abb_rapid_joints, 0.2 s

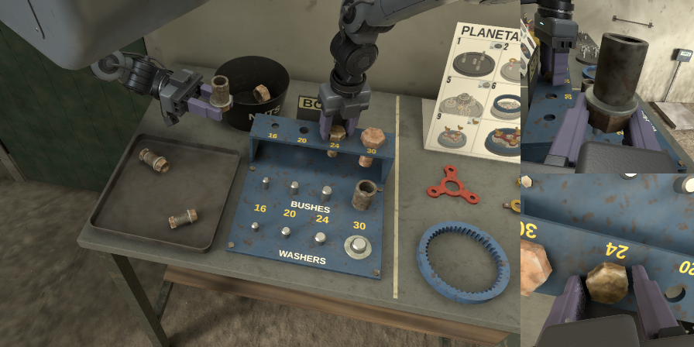R joints 67 12 -122 72 -49 -11 -83, 425 -88 120, 0 0 -100, -83 56 0, 48. L joints 19 44 -102 77 37 48 41, 256 96 188, 26 -97 0, -97 -26 0, 35. Torso joints 747. Base. Camera -185 -409 804, 46 42 -78, 67 -74 1
T_ROB_R: MoveAbsJ [67.1,11.6,-121.7,71.8,-49.0,-11.0,-83.0], vmax, fine, tool0;
T_ROB_R: g_MoveTo 48.1;
T_ROB_L: MoveAbsJ [19.4,44.3,-102.1,77.3,36.5,48.2,40.9], vmax, fine, tool0;
T_ROB_L: g_MoveTo 35.4;
Set_torso [747.0];
Set_base [0.0,0.0,0.0];

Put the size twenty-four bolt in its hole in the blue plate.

T_ROB_R: MoveAbsJ [67.1,11.7,-121.7,72.0,-48.9,-11.0,-83.0], vmax, fine, tool0;
T_ROB_L: MoveAbsJ [19.5,44.4,-102.1,77.4,36.6,48.3,40.9], vmax, fine, tool0;
T_ROB_L: g_MoveTo 25.5;
Set_base [-0.2,0.0,0.0];
